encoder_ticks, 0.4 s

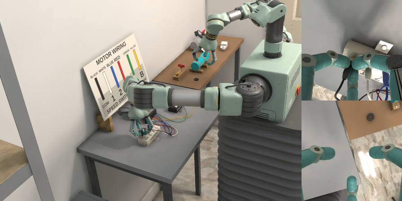R joints 117 64 -112 125 -128 96 -12, 465 -339 190, 33 -10 -94, -70 -69 -17, 60, tips 0 -37 139, 33 19 140, -33 19 139. L joints 92 24 -112 76 -114 104 -25, 532 200 41, -20 19 -96, 71 -65 -28, 6, tips 0 9 131, 11 -5 132, -11 -5 132. Torso joints 383. Base. Camera -302 1339 1076, 48 -71 -52, -86 -51 -9
3381,2779,770,3466,591,3142,1909,60,0,-37,139,33,19,140,-33,19,139,3098,2322,779,2916,755,3235,1761,6,0,9,131,11,-5,132,-11,-5,132,383,0,0,2048

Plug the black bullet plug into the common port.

3381,2779,770,3466,592,3142,1908,59,0,-37,139,33,19,140,-33,19,140,3091,2322,778,2912,753,3230,1762,0,0,7,129,4,-2,127,-3,-2,127,383,0,0,2048
